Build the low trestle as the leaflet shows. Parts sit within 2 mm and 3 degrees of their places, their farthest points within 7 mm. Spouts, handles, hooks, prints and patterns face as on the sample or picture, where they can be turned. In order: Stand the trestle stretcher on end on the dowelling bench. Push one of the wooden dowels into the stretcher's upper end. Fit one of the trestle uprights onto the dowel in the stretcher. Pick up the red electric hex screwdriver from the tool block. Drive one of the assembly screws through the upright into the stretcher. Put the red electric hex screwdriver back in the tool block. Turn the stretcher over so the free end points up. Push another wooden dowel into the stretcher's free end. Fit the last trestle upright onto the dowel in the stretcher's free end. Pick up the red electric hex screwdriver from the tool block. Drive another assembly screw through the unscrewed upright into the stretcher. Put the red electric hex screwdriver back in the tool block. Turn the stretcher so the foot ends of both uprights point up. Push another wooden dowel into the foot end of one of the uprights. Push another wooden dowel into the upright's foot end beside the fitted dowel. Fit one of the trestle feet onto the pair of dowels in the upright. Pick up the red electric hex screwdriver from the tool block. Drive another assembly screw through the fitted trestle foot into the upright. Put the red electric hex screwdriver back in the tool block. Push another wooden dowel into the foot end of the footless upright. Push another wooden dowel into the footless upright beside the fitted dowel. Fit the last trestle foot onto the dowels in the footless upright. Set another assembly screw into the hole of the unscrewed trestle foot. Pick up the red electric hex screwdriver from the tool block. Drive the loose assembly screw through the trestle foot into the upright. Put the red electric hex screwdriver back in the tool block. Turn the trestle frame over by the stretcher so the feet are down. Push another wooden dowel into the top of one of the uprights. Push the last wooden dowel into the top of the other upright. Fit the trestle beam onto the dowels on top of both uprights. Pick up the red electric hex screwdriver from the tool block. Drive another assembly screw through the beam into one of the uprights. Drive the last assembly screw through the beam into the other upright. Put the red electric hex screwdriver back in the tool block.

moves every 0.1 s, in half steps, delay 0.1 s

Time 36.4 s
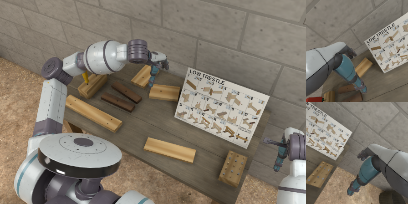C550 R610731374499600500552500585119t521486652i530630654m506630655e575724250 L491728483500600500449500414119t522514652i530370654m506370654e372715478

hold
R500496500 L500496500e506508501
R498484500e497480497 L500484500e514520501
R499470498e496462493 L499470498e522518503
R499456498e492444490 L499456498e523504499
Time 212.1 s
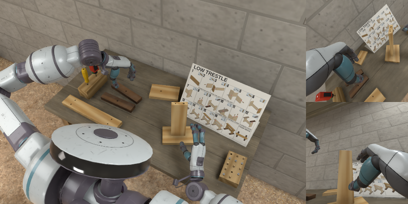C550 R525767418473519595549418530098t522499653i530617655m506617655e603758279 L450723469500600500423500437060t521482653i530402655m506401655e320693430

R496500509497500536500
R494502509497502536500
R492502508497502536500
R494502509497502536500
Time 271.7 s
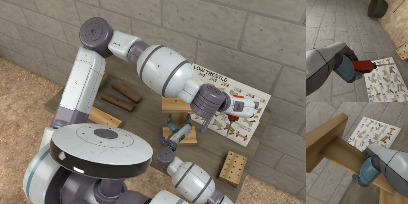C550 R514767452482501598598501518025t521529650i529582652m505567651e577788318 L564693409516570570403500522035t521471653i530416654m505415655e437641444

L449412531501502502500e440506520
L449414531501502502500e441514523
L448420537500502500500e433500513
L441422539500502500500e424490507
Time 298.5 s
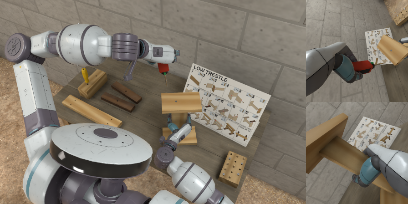C550 R514767452482501598598501518024t521528650i529580651m507566651e577788318 L492676457502571571400501502035t522473653i525417654m505419653e357665449

L422514570e410552470
L419520571500502500500e417554468
L422528568500502500500e424558467
L424534566500502500500e427552462
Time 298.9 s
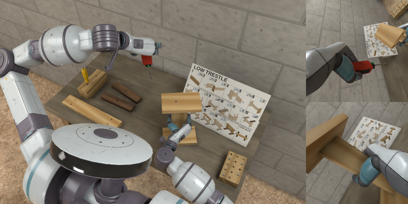C550 R514767452482501598598501518024t521528650i529580651m507566651e577788318 L475680472504571570400501505035t521473653i526417654m505419653e338677442

L427538565501502502500
L427542563501502502500
L427544563500504500500
L425542564
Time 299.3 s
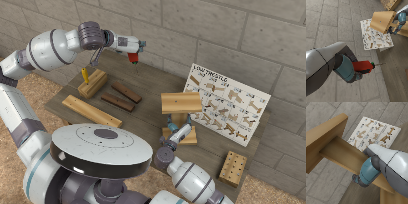C550 R514767452481501598598501518024t521528650i529580651m507566651e577789318 L459690487505571571400501507035t521473653i526417654m505419653e325688433

L425542564500502500500
L427542563500502500500
L427542563500504500500
L427542563t504447478m501514495
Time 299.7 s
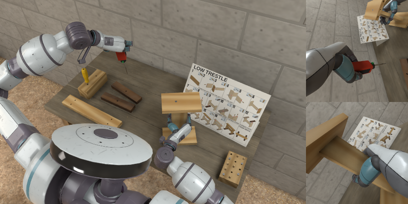C550 R514767452481501598598501518024t521528650i529580651m507566651e577789318 L443699501507571570400501509035t521473653i526417654m505419653e315696424

L427542565500502502500
L427542565500502502500
L427542563502502500500
L427542563502504500500
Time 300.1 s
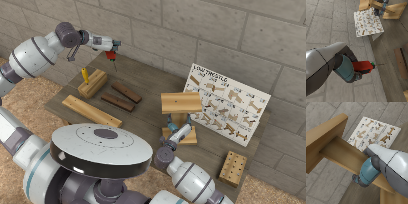C550 R514767452482501598598501518024t521528650i529580651m507566651e577789318 L427709515509571570401501512035t520473653i526417654m505419653e310699418

L425542562
L427542565500502500500
L427542565500502500500
L427542563500502500500
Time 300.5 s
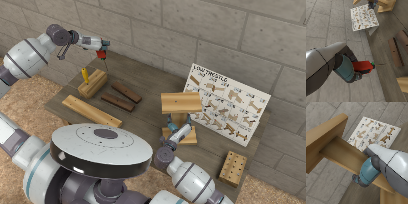C550 R514767452482501598598501518024t521528650i529580651m507566651e577789318 L411719529511571570401501515035t520473653i526417654m505419653e308701415

L425542562500502500500
L428542561500502502500
L442544552501502502500
Rt505544484i500487498 L458544537
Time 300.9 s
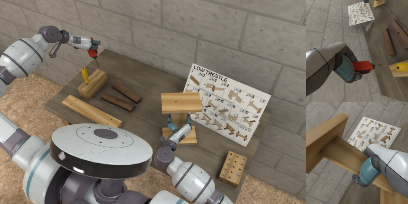C550 R514767452482501598598501518024t521528650i529580651m507566651e577789318 L394730544513571569402501517035t520473653i526417654m505419653e309702417

L477540517
L493530504500500500500
Rt504544485i500484497 L502516499
hold
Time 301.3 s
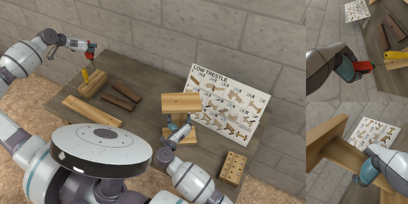C550 R514767452482501598598501518025t521529650i529582652m507566651e577789318 L391737546513571569402501517035t520473653i526417654m505419653e309702417

hold
hold
hold
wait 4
L502506492501500502500
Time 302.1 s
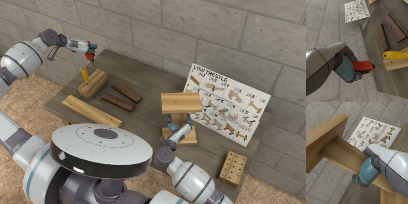C550 R514767452482501598598501518025t521529650i529582652m507566651e577789318 L391737546513571569402501517035t520473653i526417654m505419653e309702417

L504516484501500506500
L507520481501500506500
L506520485501500506500
L502518490
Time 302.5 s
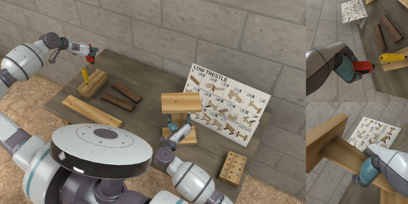C550 R514767452482501598598501518025t521529650i529582652m507566651e577789318 L392741543510571570402496517035t520473653i526417654m505419653e308703415

L501514496t504447478i504534486m501513495
L500512498
L500510498i500532487m501515494
Lt509448479i492523492m500520493
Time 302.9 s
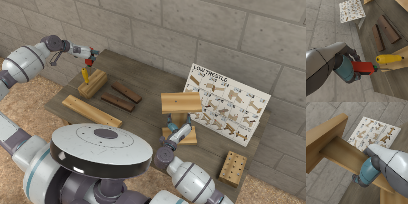C550 R514767452482501598598501518025t521529650i529582652m507566651e577789318 L392744543509571570402496517034t514472653i538421653m506414655e308703415

L500502500
Lt513448479i495526490m501521492
Lt514449480i497529489
hold
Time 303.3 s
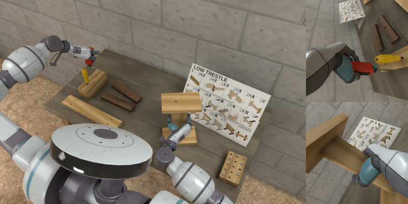C550 R514767452482501598598501518025t521529650i529582652m507566651e577789318 L392744543509571570402496517035t514471652i534418654m505413655e308703415

Lt514449479
L500500500
L498492501t515449479
L497484503
L492488506
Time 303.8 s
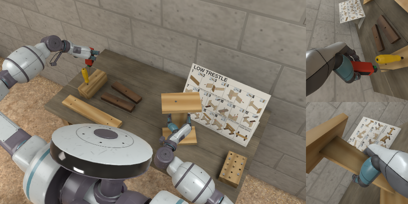C550 R514767452482501598598501518025t521529650i529582652m507566651e577789318 L392743543509571570402495517035t518472653i535418654m506414655e308703415

L489496512t511448478i494530487
L490504508
L497508503
Lt510448478i499533487m501517493
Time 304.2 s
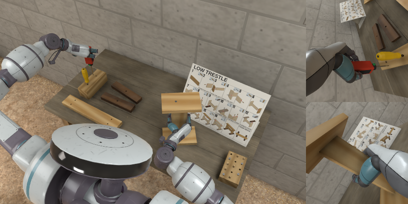C550 R514767452482501598598501518025t521529650i528582652m507566651e577789318 L390743545509571570402496517035t521472653i530416654m505417654e308703416

L500506498
hold
hold
hold
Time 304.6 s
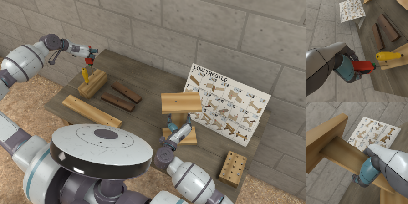C550 R514767452482501598598501518025t521529650i528582652m507566651e577789318 L390743544509571570402496517035t521472653i531416654m504417654e308703416

hold
hold
hold
hold
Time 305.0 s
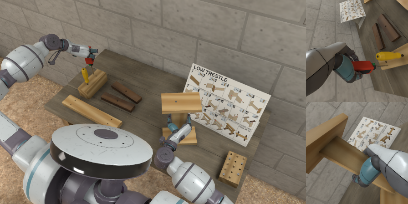C550 R514767452482501598598501518025t521529650i528582652m507566651e577789318 L390743544510571570402496517035t522472653i531416654m504417654e308703416

hold
hold
hold
hold
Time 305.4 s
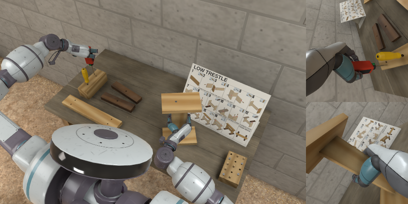C550 R514767452482501598598501518025t521529650i528582652m507566651e577789318 L390743544510571570402496517035t522472653i531416654m504418654e308703416

Lm502515495
hold
Ri501483496
hold
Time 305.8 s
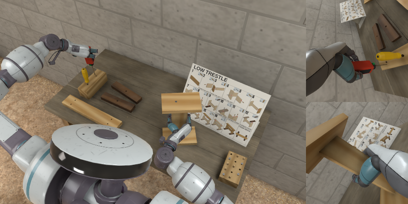C550 R514767452482501598598501518025t521529650i529582652m507566651e577789318 L390742544510570570402496517035t523472653i531416654m505418654e308703416

hold
hold
hold
hold
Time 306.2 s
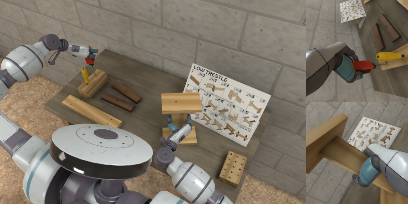C550 R514767452482501598598501518025t521529650i530581651m507566651e577789318 L390742544510571570402497517035t524472653i531416654m505418654e308703416

hold
hold
hold
hold
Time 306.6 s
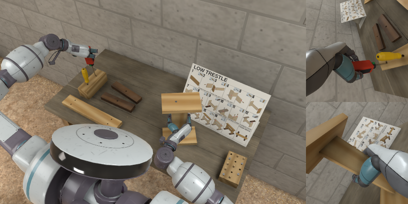C550 R514767452482501598598501518025t521529650i530581651m507566651e577789318 L390742544510571570402497517035t524472653i531416654m505418654e308703416

Lt505447478
L498506501
L500498502
L502494499
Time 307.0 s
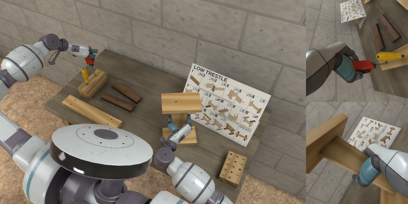C550 R514767452482501598598501518025t521529650i530581651m507566651e577789318 L390742544510571570402497517035t524472653i531416654m505418654e308703416

L508494494
L511494488
L512496486
L509500490
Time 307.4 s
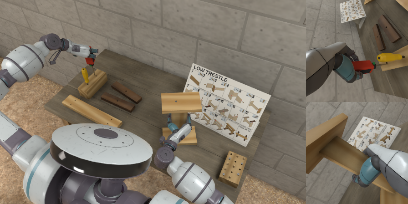C550 R514767452482501598598501518025t521529650i530581651m507566651e577789318 L392742543509571570402496517035t524472653i532416654m505418654e308703415

L506506493
L503510497
L500510498
L498512500
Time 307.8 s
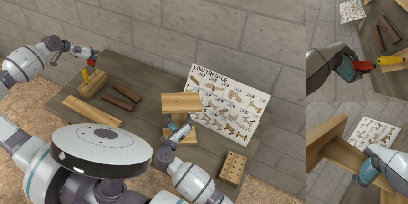C550 R514767452482501598598501518025t521529650i530581651m507566651e577789318 L393742542509571570402496517035t523472653i531416654m505418654e308703415

hold
hold
hold
hold
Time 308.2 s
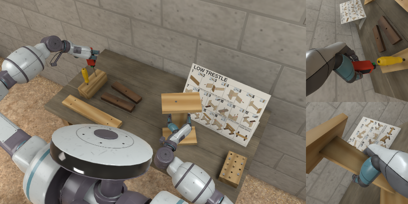C550 R514767452482501598598501518025t521529650i530581651m507566651e576789318 L393743541510571570402496517035t523472653i531416654m505418654e307703415

hold
hold
hold
L497500503
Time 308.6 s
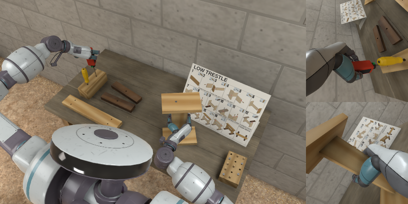C550 R514767452482501598598501518025t521529650i530581651m507566651e577789318 L393743541510571570402497517035t523472653i531416654m505418654e307703414

L497492505
L491492510
L485494511
L488502505
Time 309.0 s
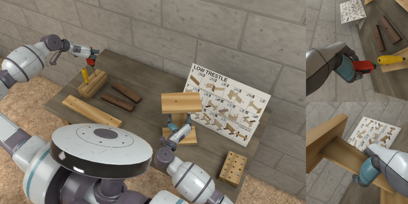C550 R514767452482501598598501518025t521529650i530581651m507566651e577789318 L392742543510571570402496517035t523472653i532416654m505418654e308703415

L496508501
hold
hold
Lt505447478m502515494
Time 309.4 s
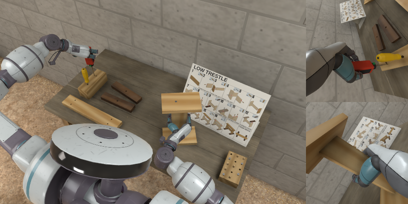C550 R514767452482501598598501518025t521529650i530581651m507566651e577789318 L391742543509571570402496517035t523472653i532416654m505418654e308703415

hold
hold
L502498500
L504492501
